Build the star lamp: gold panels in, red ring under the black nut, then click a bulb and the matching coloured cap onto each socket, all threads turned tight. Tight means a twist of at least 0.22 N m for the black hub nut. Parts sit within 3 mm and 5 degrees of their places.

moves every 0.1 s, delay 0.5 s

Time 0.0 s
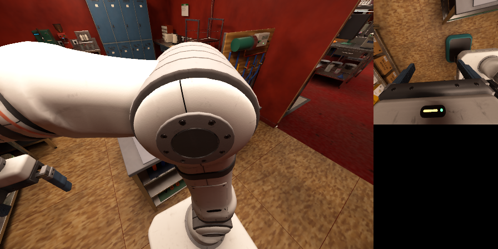C543 R409589276500600500590500544110e502520276

hold
B500500497
B500500490
B500500479
R500500501 B500500465
B500500451
B500500438
R500500501 B499500425
B498500413
R500500501 B498500403
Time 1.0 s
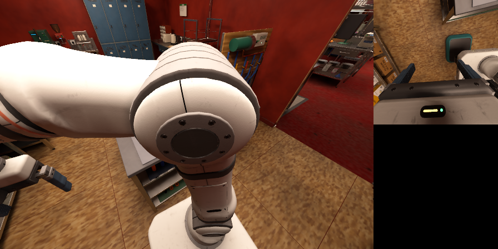C543 R409589276500600500590500544110e502520276

B499500395
B499500387
R500500500500501500500 B499501382
R501500501 B499501378
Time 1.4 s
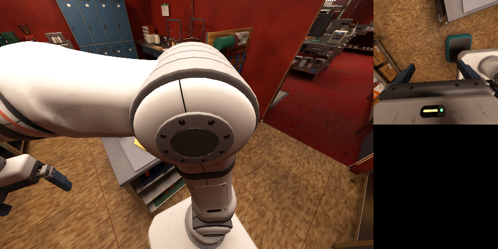C543 R409589276500600500590500544110e502520276

B500501376
B500500376
B499502378
B498502382
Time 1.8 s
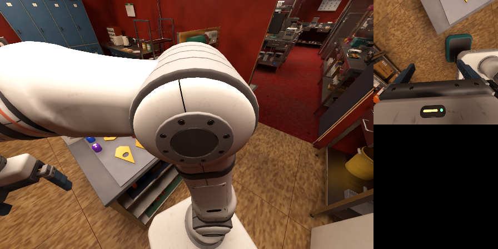C543 R409589277500600500590500544110e501520276

B502498394
R502499505 B501500403
B498503412
B500499427
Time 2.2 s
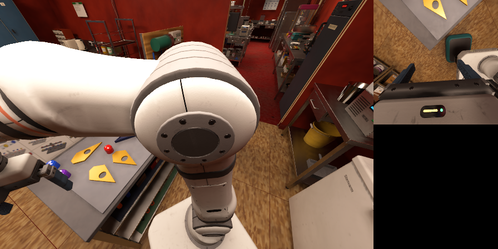C543 R409589277500600500590500543110e502520276

R502499503 B501498437
B501499446
B501499458
R500500499500499500500 B502498471
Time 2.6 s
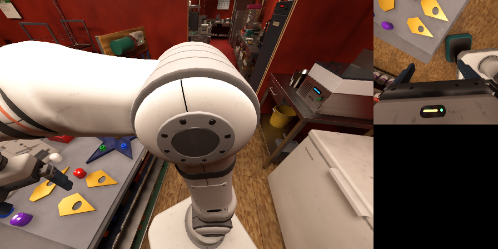C543 R409589277500600500590500543110e502520276

B503498479
B509498479
B518498474
B527498468
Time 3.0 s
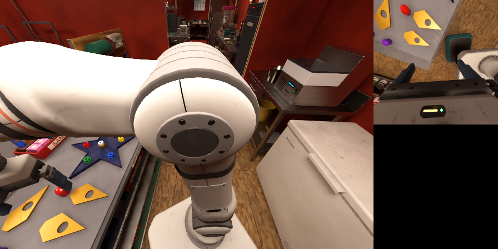C543 R409589277501600500590499543110e502520277

B535499459
B543498449
B549498441
B553498434
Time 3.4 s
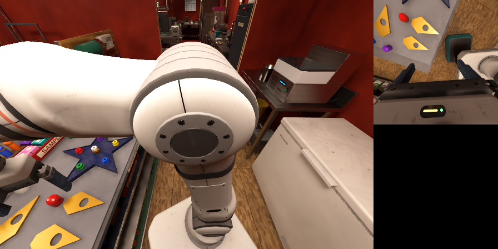C543 R409589276500600500590500544110e502520276

R500500500 B554497427
B555496422
B553496423
B549496424
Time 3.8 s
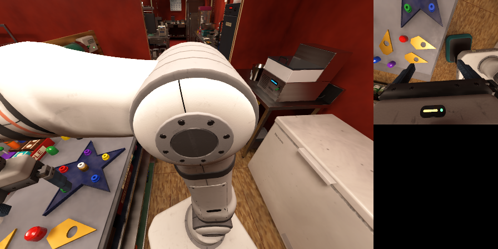C543 R409589276500600500590500544110e502520277

B546493433
B540493443
B531493455
B524491475
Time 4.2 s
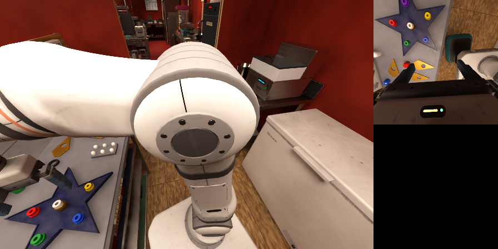C543 R409589276500600500590500544110e503520273

B514490493
R501500497 B506490504
B502489511
B502490517
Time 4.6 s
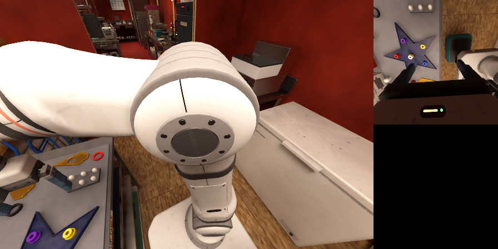C543 R409589276500600500590500544110e502520275

B504490525
B505489534
B506489546
R500500499 B507490558
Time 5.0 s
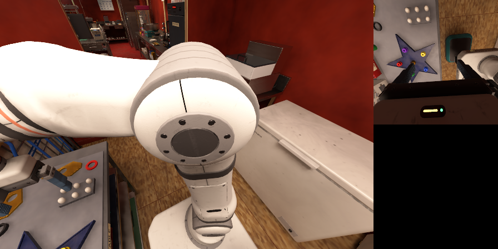C543 R409589276500600500590500544110e502520276

R500500499 B509490569
R500500499 B510490579
B511491589
B512491600
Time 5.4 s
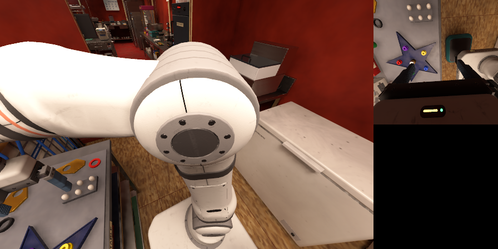C543 R409589276500600500590500544110e502520276

R499500500 B512492610
R499500499500499500500 B513492620
B514493627
B515494632
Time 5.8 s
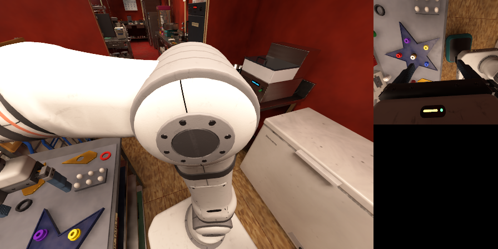C543 R409589276500600500590500544110e502520276

B515494640
B515495645
R501499498 B517498648
B517498649
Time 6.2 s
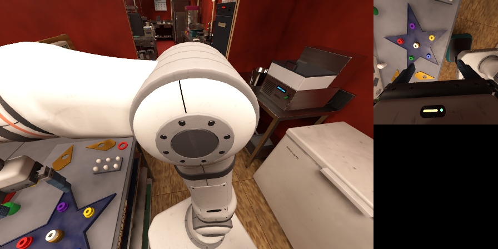C543 R409589276500600500590500544110e502520276

R499501500 B515495647
B517499644
B521503640
B518497630
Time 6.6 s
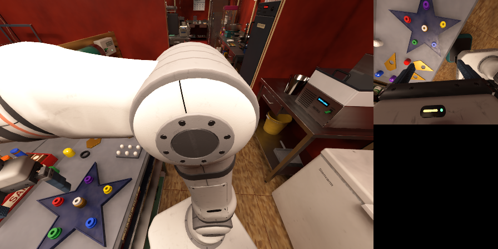C543 R409588275500600500590500544110e502520276

B517496630
B520501626
R490506503 B518498622
B515494616
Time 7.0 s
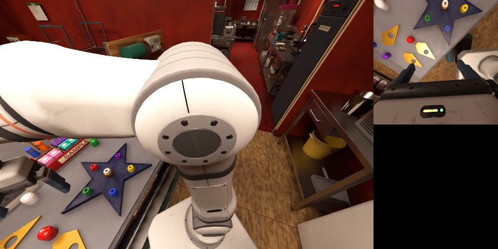C543 R409588275499600500590501545110e500520277

B518499610
B517500606
R495504502 B513494596
B513497592
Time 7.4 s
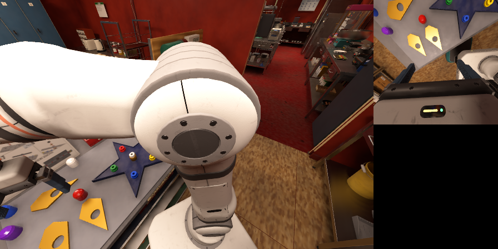C543 R410590275501600500590499544110e505519276

B514500583
B511496573
B509495568
R504497500 B508497561
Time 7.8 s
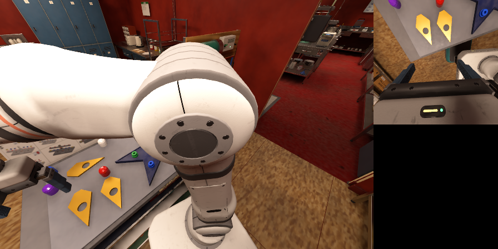C543 R410590275502600500590499544110e504520276

B506497554
R500500500500501500500 B505496545
B504497535
R498501502 B502497526
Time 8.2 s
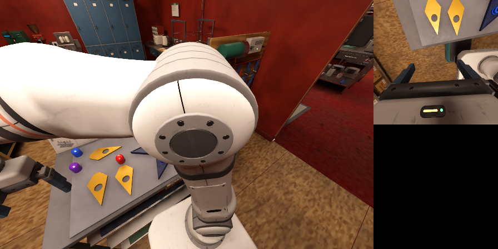C543 R409588276500600500590500544110e501520276

hold
hold
R499501501
hold
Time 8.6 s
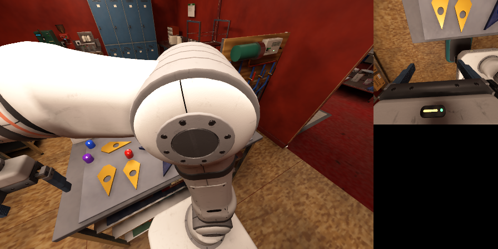C543 R409588276500600500590500544110e501520276

R500500501
hold
hold
hold
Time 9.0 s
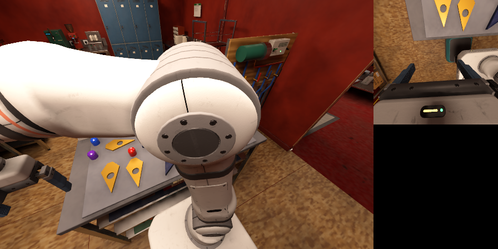C543 R409588276500600500590500544110e502520277

hold
hold
R499508507500499500488 B500500500
R498518516500497500500
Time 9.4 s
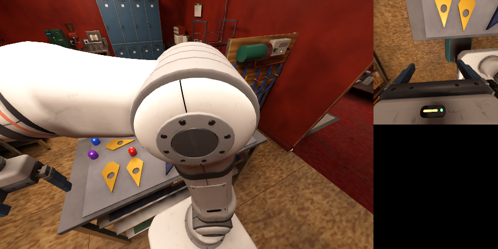C543 R409589276500600500590500544110e502520276

R496529526500496500500
R495535531500495500500
R495540535500494500500
R494543537500493500500
R494544538501493500500
R494544538501494501500
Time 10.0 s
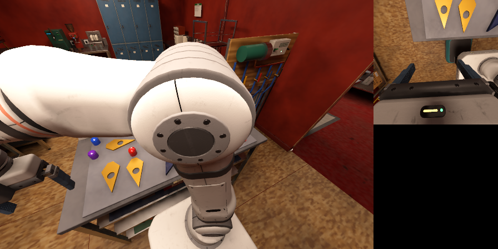C543 R409592279500600500589500545110e501520277

R495543538501494501500
R495543538500494500500
R494544537500493500500
R494544536501493500500
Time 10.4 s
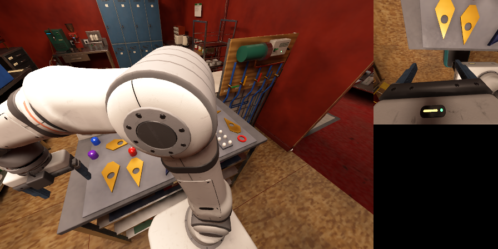C543 R407608293501600499585500552098e495521280

R495544536501494500500
R495543535501494500500
R495539530500495501500
R496531523500496501500
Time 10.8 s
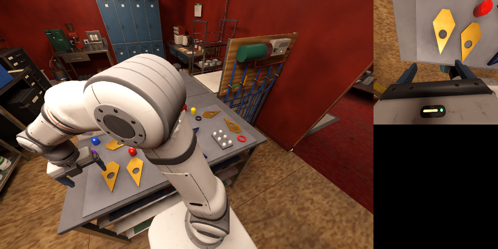C543 R405626308500600500580500560098e485525286

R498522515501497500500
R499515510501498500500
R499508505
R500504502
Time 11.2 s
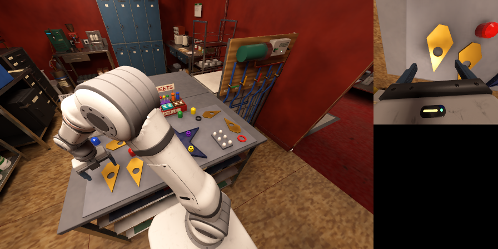C543 R402644323501600500574500567098e473531294

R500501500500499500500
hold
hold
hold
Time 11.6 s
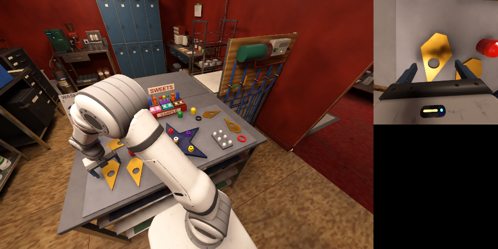C543 R401654330500600500571500571098e467536300

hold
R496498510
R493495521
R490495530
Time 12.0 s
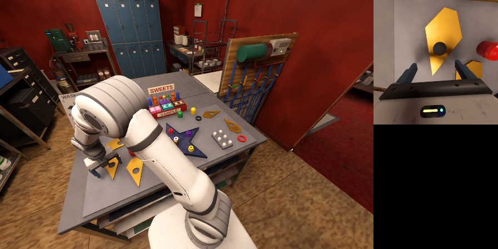C543 R401656331500600500570500571098e466537300

R489497531501499500500
R491502524
R495505515
R498505507
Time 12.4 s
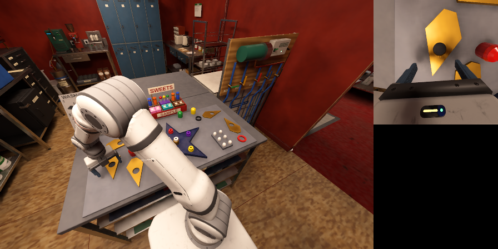C543 R400655333500600500570500571098e466537301

hold
R500501500
R500501500
hold
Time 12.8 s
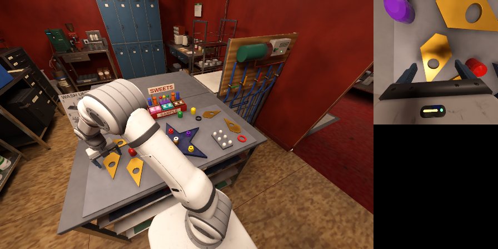C543 R397655344500600501570499572098e463541306

hold
hold
R500505501
R499509503
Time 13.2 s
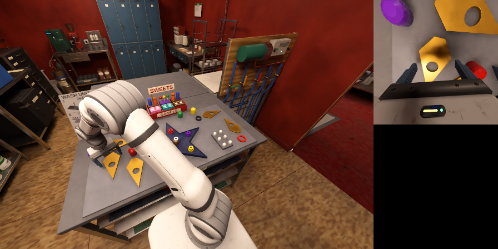C543 R396656345500600501570499572098e462542307

R499512503
R499510502500500501492
R500507500
hold
R500501500
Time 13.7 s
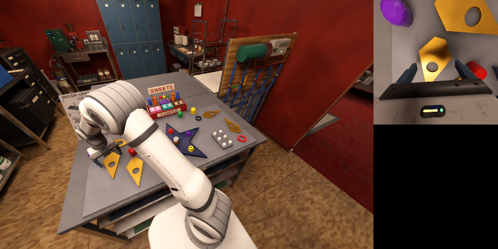C543 R396656345500600501570499572098e462542308

R500501500500500500485
hold
R500500500
hold
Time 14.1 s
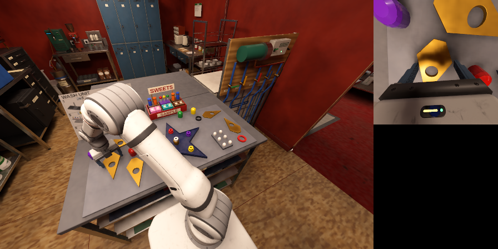C543 R396661346500600501570500572090e460544309

hold
hold
R500492500500501500500
R502482500500502500500
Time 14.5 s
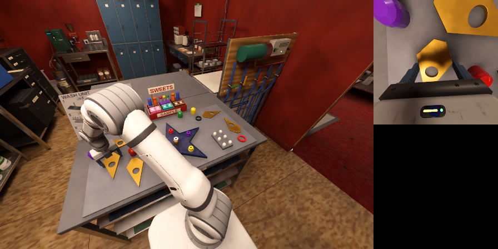C543 R396661346500600501570500572086e460544309

R511469501500505500500
R523461502500508500500
R537462503500511500500
R547469504499512500500
R554479505499512499500
R557485505500512499500
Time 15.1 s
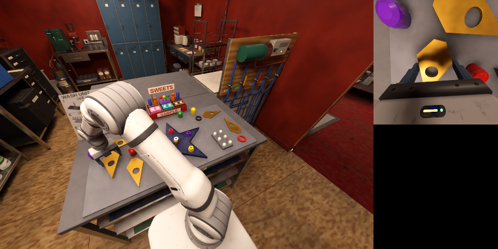C543 R396658346500600501570500571086e461543308

R558491505500512499500
R558494505500512500500
R559497506500511500500
R559499506500511499500
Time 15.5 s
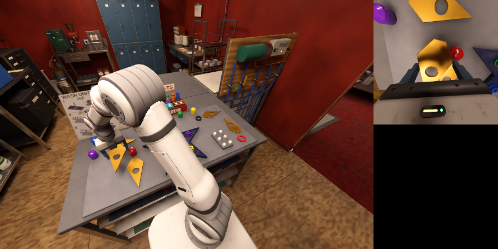C543 R412643347499600500581501559086e475533304

R559501505500512499500
R558503506500512499500
R558505506500512500500
R557507506500511499500
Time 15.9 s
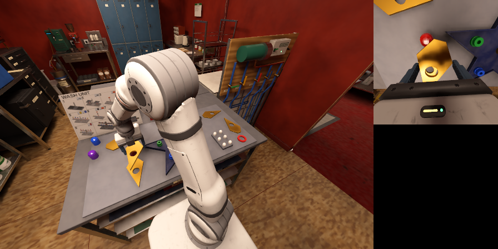C543 R435639349499600500590501544086e490525300

R550508505500510499500
R540508504500508499500
R527507503500506500500
R517506502500504500500
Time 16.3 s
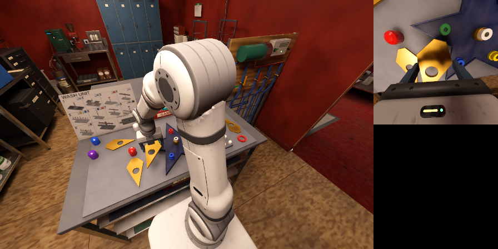C543 R459640352499600500596500529086e503521296

R508504501
R504503501
hold
hold
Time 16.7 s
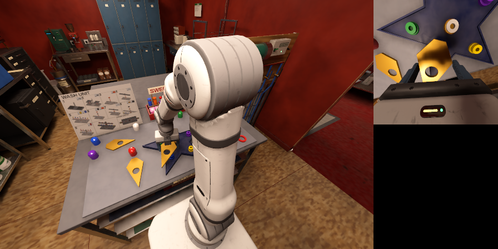C543 R478643353500600500599500516086e510520293

R500500500
hold
hold
R500507503
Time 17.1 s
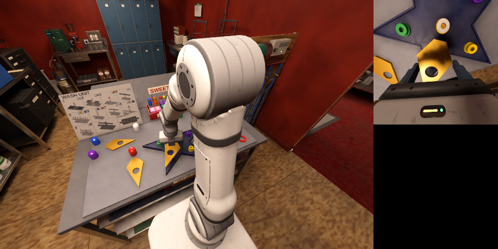C543 R481644354499600500599501514086e511520294

R500514506
R500518506500501499500
R500517503
R500515500500500500500
R500513500
R500511500
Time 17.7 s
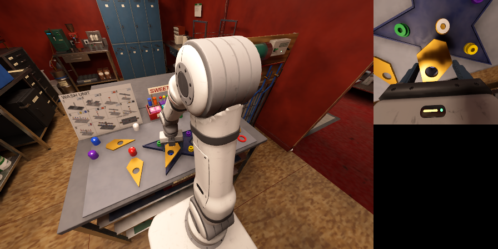C543 R482646355500600500599500514086e510520295

R500509500
R500506500
R500503500
hold
